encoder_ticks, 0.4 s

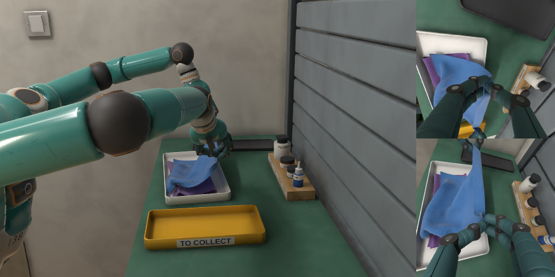R joints 132 38 -90 82 103 -39 71, 595 163 115, 26 63 -74, 96 -8 27, 0, tips 0 -5 143, 12 6 145, -12 5 145. L joints 92 91 -45 92 99 -83 -149, 586 372 126, 28 -18 -94, 96 10 27, 0, tips 0 6 146, 12 -2 147, -12 -5 147. Torso joints 341. Base. Camera 497 -819 477, 7 95 -31, 100 -8 -3
3547,2476,1020,2982,3221,1605,2859,0,0,-5,143,12,6,145,-12,5,145,3100,3078,1534,3091,3176,1100,353,0,0,6,146,12,-2,147,-12,-5,147,341,0,0,2048

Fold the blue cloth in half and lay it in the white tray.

3524,2438,1068,2859,3273,1548,2748,0,0,4,138,12,-3,141,-12,-3,141,3146,3013,1529,2995,3142,1058,319,0,0,-11,137,12,12,140,-12,8,141,341,0,0,2048
